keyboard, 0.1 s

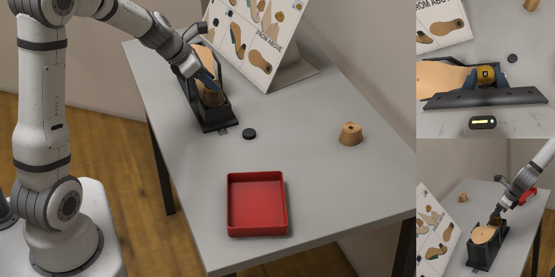R -63 835 1207, 55 82 16, 28 0 -96, 40. Camera 957, -6 65 76, 100 9 0

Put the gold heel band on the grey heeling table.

> r7 x9
